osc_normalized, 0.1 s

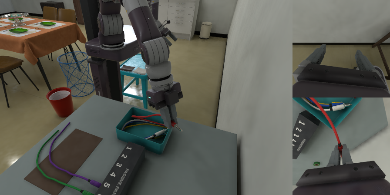R 472 -526 178, 31 -12 -94, 57 82 9, 12. L 208 463 100, 79 -4 -61, -14 -98 -11, 94. Base. Camera 552 -912 559, -31 74 -59, 92 39 0

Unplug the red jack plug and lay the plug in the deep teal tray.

[-0.005, 0.046, -0.028, -0.006, -0.003, 0.116, 0.99, 0.000, 0.000, 0.000, 0.000, 0.000, 0.000, -1.00, 0.000, 0.000, 0.000]
